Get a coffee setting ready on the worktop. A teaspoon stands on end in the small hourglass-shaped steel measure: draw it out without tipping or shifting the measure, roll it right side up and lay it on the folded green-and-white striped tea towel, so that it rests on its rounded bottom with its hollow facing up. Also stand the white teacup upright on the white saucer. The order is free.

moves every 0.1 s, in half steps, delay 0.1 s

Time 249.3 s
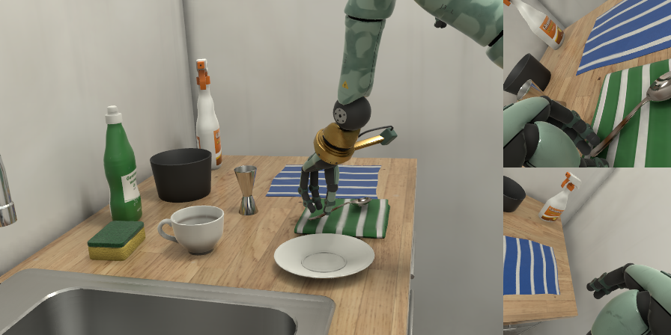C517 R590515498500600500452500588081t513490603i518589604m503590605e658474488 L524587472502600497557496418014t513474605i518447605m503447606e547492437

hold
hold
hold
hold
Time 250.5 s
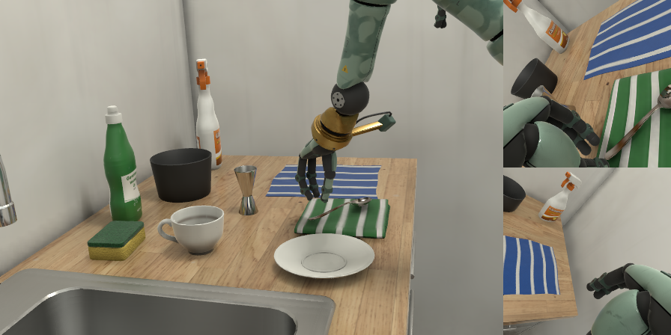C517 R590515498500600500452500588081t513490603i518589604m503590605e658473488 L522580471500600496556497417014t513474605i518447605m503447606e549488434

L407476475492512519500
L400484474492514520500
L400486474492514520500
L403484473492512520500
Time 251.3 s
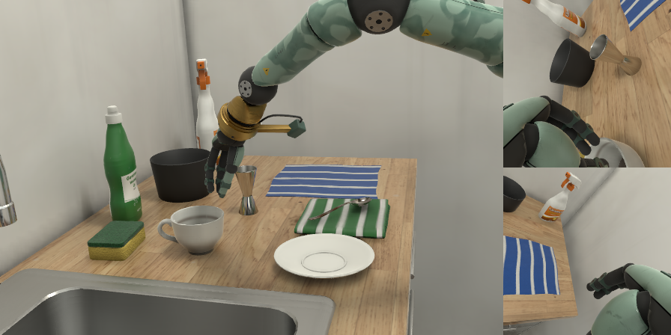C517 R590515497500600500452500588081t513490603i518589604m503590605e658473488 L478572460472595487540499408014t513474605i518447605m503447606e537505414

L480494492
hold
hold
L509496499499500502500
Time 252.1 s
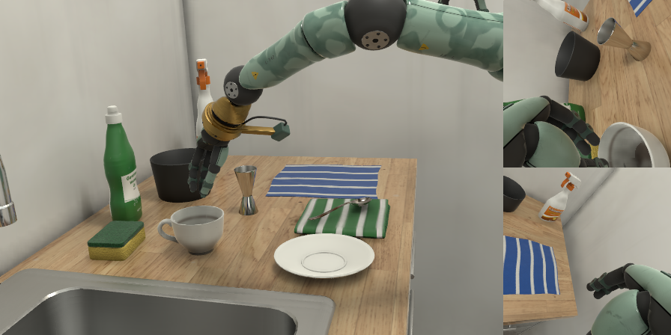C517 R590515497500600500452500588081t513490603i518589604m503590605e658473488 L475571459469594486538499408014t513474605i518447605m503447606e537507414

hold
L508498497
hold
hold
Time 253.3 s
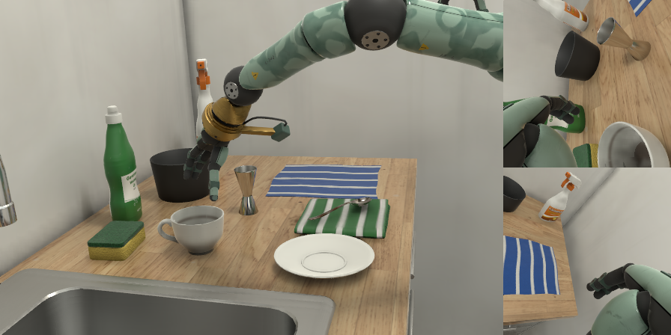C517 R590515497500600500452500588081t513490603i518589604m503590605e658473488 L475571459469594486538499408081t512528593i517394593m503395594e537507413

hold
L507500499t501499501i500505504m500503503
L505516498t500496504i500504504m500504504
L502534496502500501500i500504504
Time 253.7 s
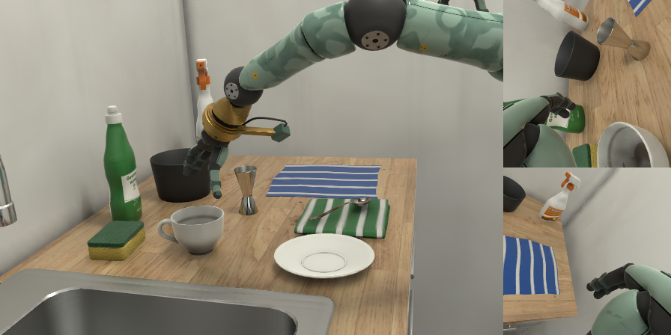C517 R590515497500600500452500588081t513490603i518589604m503590605e658473488 L475572459469594486538499408081t513530591i518393592m503392593e537507414

L500546496t500496503i500505504m500505504
L500548494
L502540494t500498501
L504530495t500498502
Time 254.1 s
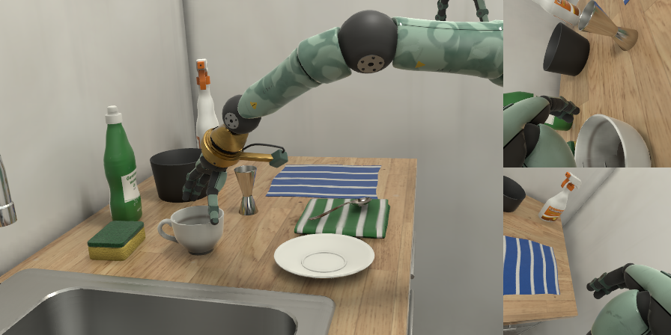C517 R590515497500600500452500588081t513490603i518589604m503590605e658473488 L473582458469594487538500408081t513525594i518398596m503398598e535514415

L506514496t500498502
L508502497t500500499i500502501m500501500
Lt500497501i500504502m500502501
Lt499500500i501500500m500499500
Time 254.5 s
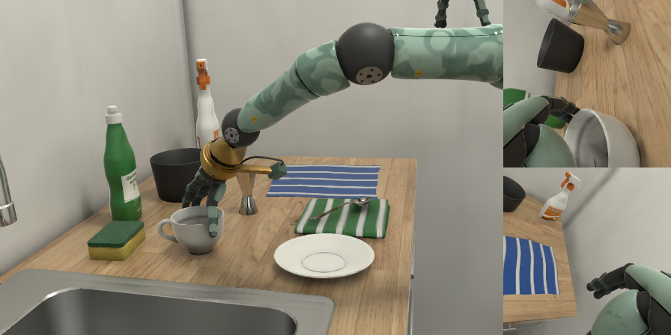C517 R590515497500600500452500588081t513490603i518589604m503590605e658473488 L473586458468594487538500408081t513524595i517400598m503399598e535517415

Li500499499
Lt500501500
L509496499
hold
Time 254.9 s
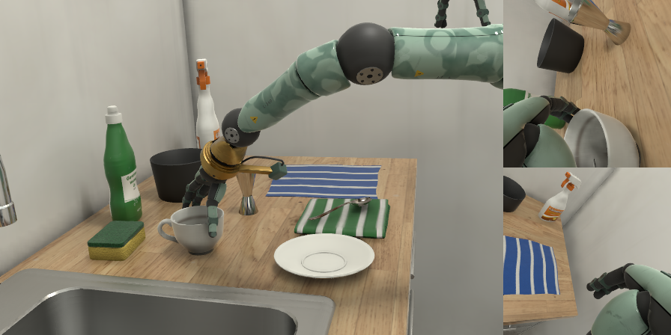C517 R590515497500600500452500588081t513490603i518589604m503590605e658473488 L473586458469594487538500408081t513523596i518399597m503398598e535517416

hold
hold
Lt500494504i500507505m500509506
Lt500487507i500510507m500513507
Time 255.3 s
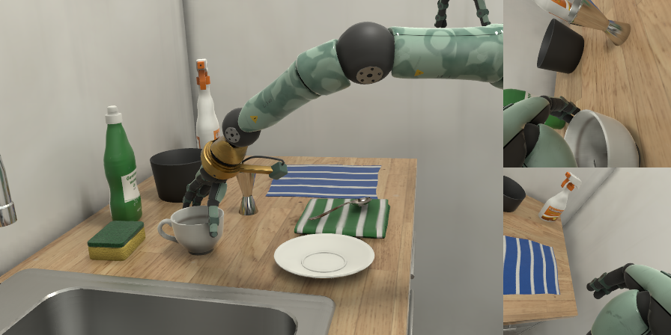C517 R590515497500600500452500588081t513490603i518589604m503590605e658473488 L473585458469594487538500408081t513522597i518400597m503399599e535517416

L507496499i500511507m500513506
Lt500490504i500514505m500514503
Lt500497501i500505502m500512501
Li500501500m500512500
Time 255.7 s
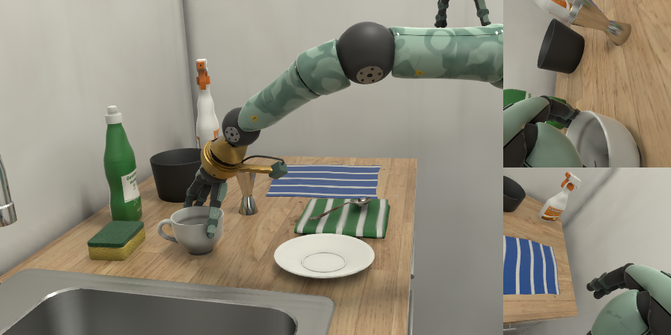C517 R590515497500600500452500588081t513490603i518589604m503590605e658473488 L473585458468594487538500408081t513514602i518410604m503414605e535517416

Lt500490503i500502501m500499500
Lt500481505i500508503m501500501
Lt500476505i500513504m501502501
Lt500479504i500515504m501506501
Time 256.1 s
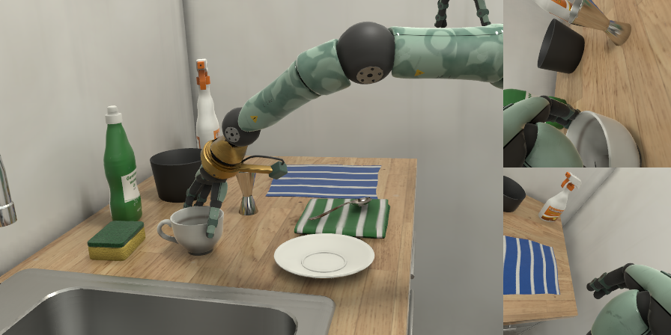C517 R590515497500600500452500588081t513490603i518589604m503590605e658473488 L473585458468594487538500408081t512510603i518408603m503414606e535517416

Li499516504
Lt502482503m500506500e500512494
Lt502481503
L505500498e499516491
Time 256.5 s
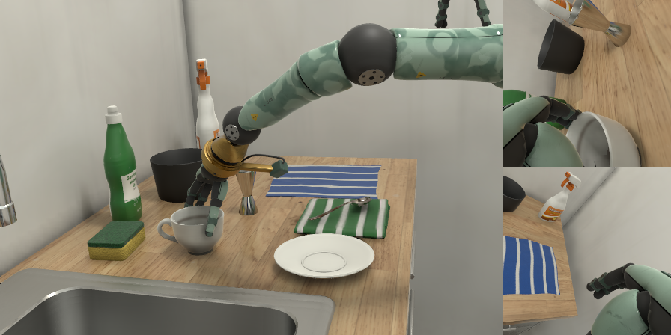C517 R590515498500600500452500588081t513490603i518589604m503590605e658473488 L473585458469594487538500408081t511509603i518413605m503415606e535518415

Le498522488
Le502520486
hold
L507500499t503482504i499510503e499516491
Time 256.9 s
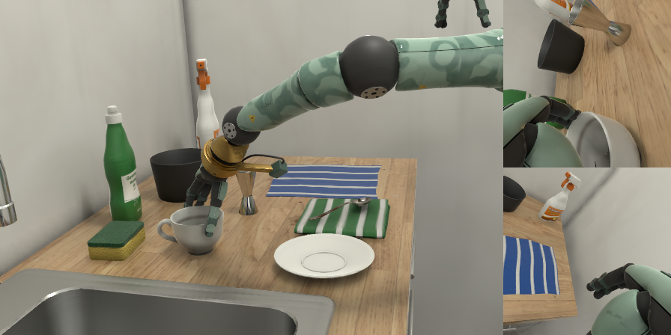C517 R590515497500600500452500588081t513490603i518589604m503590605e658474488 L473585458469594487538500408081t512509603i518413605m503415606e535521412

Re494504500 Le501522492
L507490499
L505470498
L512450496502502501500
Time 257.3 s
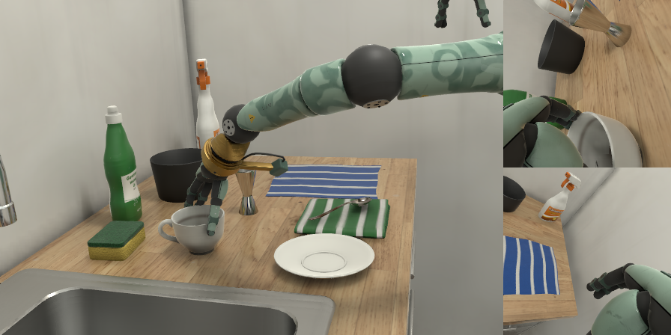C517 R590515498500600500452500588081t513490603i518589604m503590605e658474488 L473582458469594487538499408081t514511603i518410604m503415606e535523410

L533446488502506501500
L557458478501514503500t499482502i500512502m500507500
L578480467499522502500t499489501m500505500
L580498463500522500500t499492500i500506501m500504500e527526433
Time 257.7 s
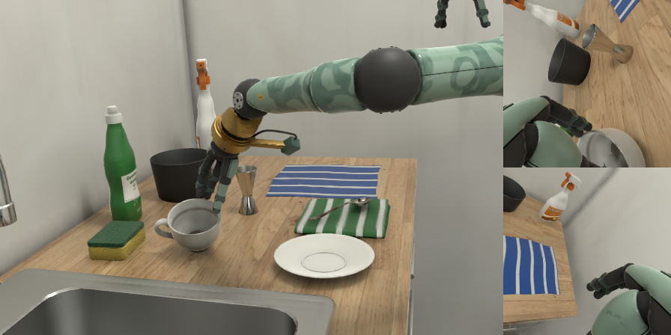C517 R590515497500600500452500588081t513490603i518589604m503590605e658474488 L480574455467594490531501405054t514490607i517425608m503422606e537523400

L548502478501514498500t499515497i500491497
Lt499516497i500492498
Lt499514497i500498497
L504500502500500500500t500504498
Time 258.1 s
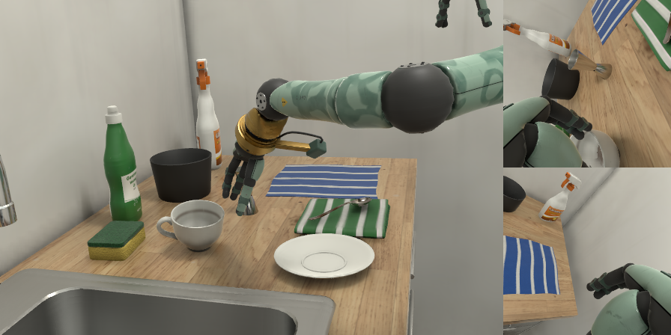C517 R590515497500600500452500588081t513490603i518589604m503590605e658473488 L488574452466594493523501403063t513499605i517423607m503425606e542527391

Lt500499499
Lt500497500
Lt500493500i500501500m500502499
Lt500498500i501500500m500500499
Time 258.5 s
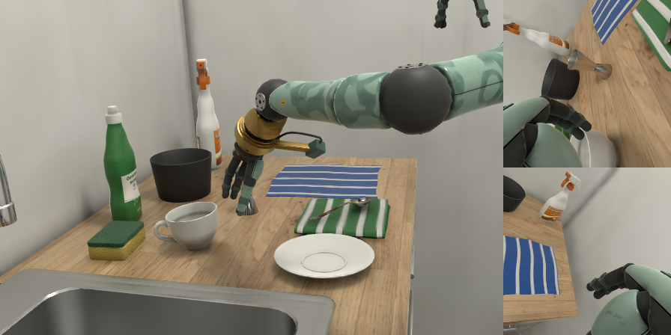C517 R590515497500600500452500588081t513490603i518589604m503590605e658473488 L489574452466594493523501403060t513497605i517424605m503425606e542527390

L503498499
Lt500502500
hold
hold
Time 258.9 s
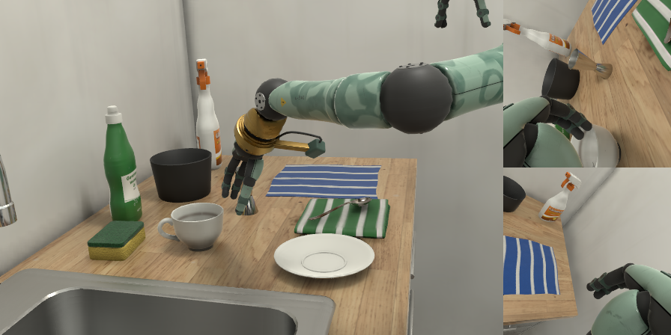C517 R590515497500600500452500588081t513490603i518589604m503590605e658473488 L488574452466594493523501403059t513496604i518424605m503425605e542527390

L495496507498500504500t500509500i500492500m500491500
L480492522499502508500t500516498i499487499m500483499
L467492532497504512500t500520494i500477492m500478495
L459490537497506514500t502518492i500482491
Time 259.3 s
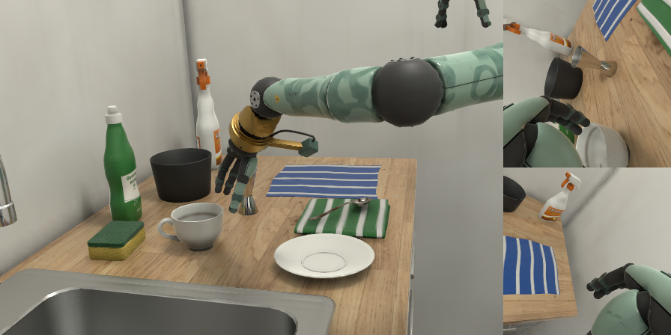C517 R590515497500600500452500588081t513490603i518589604m503590605e658473488 L483573456461592492521501402081t513510603i518411604m503410604e539525396

L462490534497506514500t502512493m500488494
L472492527497504512500t499507496
L487494516499502508500t499503498m500497498
L500494504
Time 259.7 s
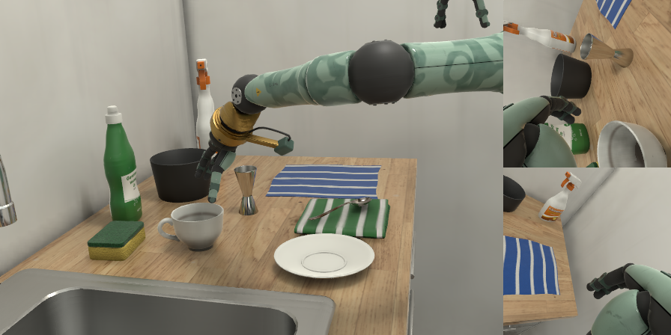C517 R590515498500600500452500588081t513490603i518589604m503590605e658473488 L475572462454588491518500402081t513522597i518400596m503398598e536522404

L505496498
hold
hold
L504510500
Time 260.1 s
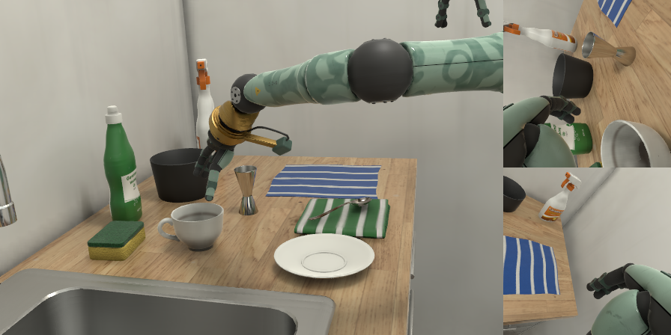C517 R590515497500600500452500588081t513490603i518589604m503590605e658473488 L475572462454588492518500402081t513523596i518399596m503399598e536521405

L501530498
L498542495
L498546495
L499542497
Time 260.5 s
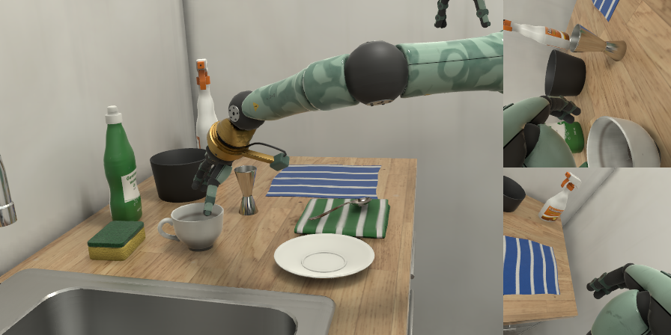C517 R590515498500600500452500588081t513490603i518589604m503590605e658473488 L474579462454588492518500402081t513523596i518399596m503399598e536522407

L500534496
L503520497
L507506499
hold
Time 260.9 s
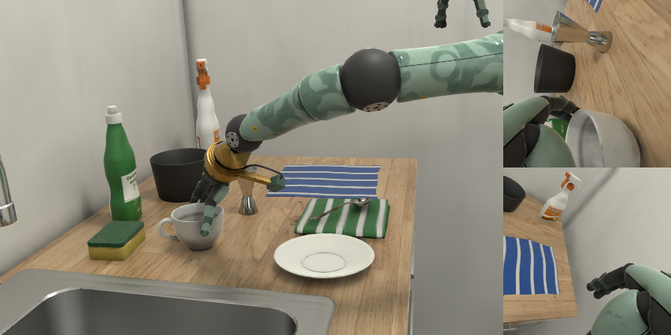C517 R590515497500600500452500588081t513490603i518589604m503590605e658473488 L472586461454588492518500402081t513523596i518399596m503399598e535525410

hold
Lt499497502i500502502m500505503
Lt499489506i500509506m500512507
Lt500488507i500509507m500512507
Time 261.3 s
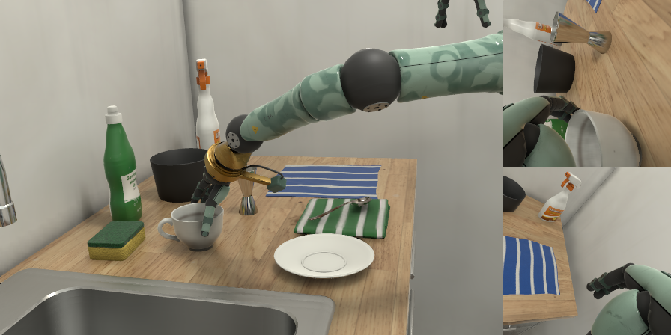C517 R590515497500600500452500588081t513490603i518589604m503590605e658473488 L472586461454588492518500402081t513522597i518400597m503401600e535525410

Li500511506m500512504
Li500512504m500512501
Lt500498500i500502500m500512500
Lt500494502i499500500m500501500
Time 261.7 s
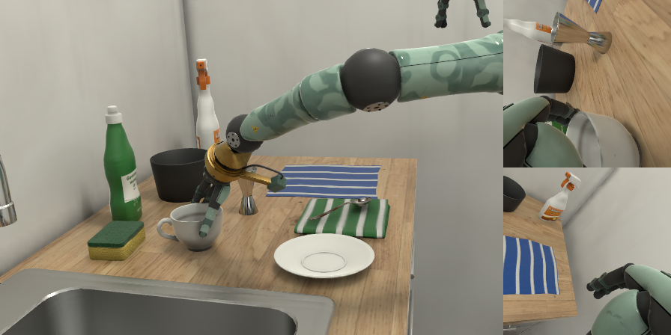C517 R590515498500600500452500588081t513490603i518589604m503590605e658473488 L473586461454588492518500402081t513514602i518412604m503415605e535525411

Lt500485504i499501501m500501501
Lt500478505i499510503m500503501
Lt500479504i500513503m500507501
L506492500t500482503m501509501
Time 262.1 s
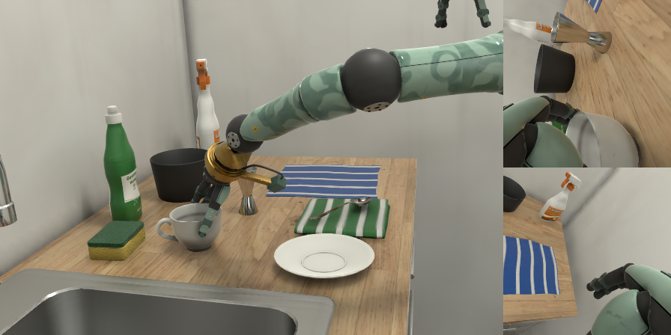C517 R590515497500600500452500588081t513490603i518589604m503590605e658473488 L473586461454588492518500402081t513508604i518411604m503413605e535525411

L506470500
L512448496500500500500m501510501
L531446489500506500500
L553456476500512500500
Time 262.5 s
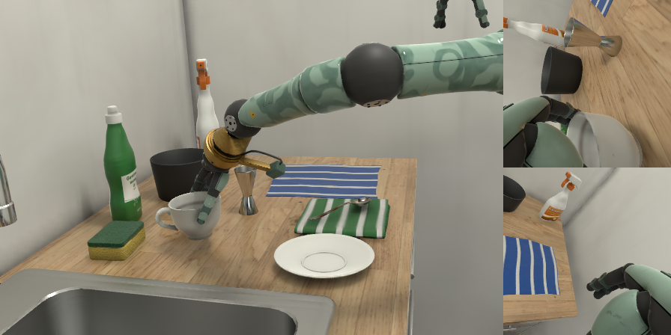C517 R590515498501600500452500588081t513490603i518589604m503590605e658473488 L473579461454588492517500401081t513507604i518413604m504413606e535523408

L575474464500520500500
L592492455500526500500
L600500452500528500500e548534420
L601502453501530498500e552530431
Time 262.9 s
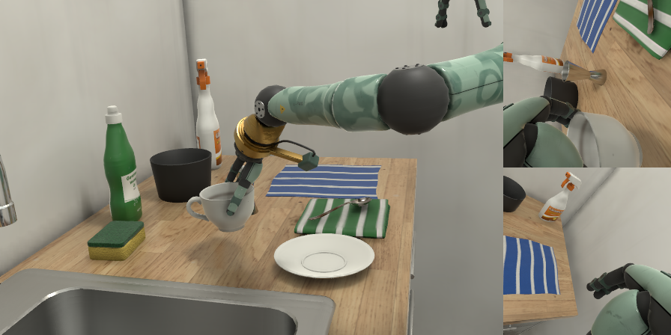C517 R590515497500600500452500588081t513490603i518589604m503590605e658473488 L492575452453588501499500400081t513507604i518413604m504413606e545529386

L600504452499530497500
L597502453498530499500
L591502457500528500500
L581502462501524498500
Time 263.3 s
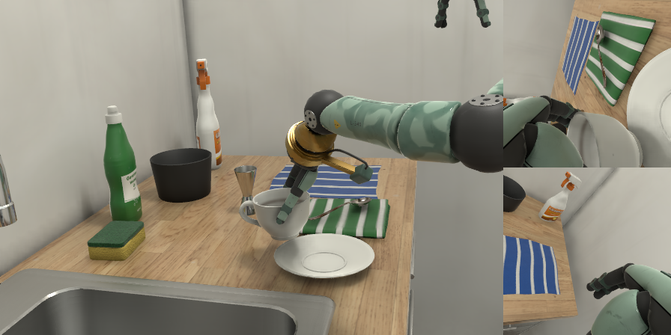C517 R590515497500600500452500588081t513490603i518589604m503590605e658474488 L512575442453588511477500403081t513507604i518413604m504413606e559535373

L565502468499520497500
L546502478499514497500
L524502488501508498500
Lt499485503
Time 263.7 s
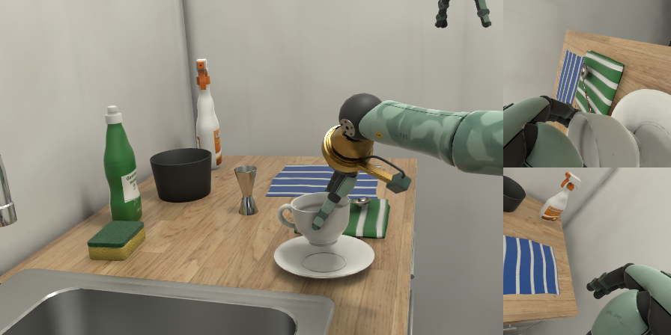C517 R590515497500600500452500588081t513490603i518589604m503590605e658474488 L522576438456588516467500406081t513507604i518413604m504413606e567536369

hold
hold
hold
hold
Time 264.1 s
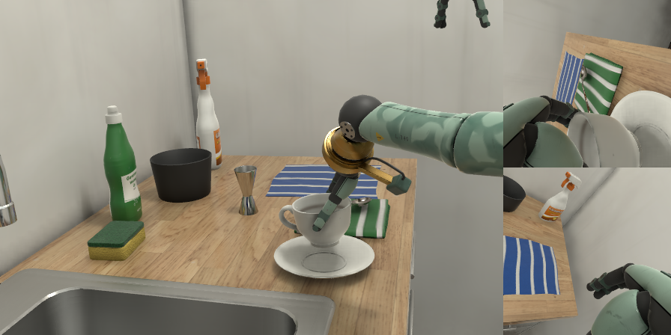C517 R590515498500600500452500588081t513490603i518589604m503590605e658474488 L522576438456589516467500406081t513509604i518413604m504413606e567536369

L503498497
L501500498
hold
hold
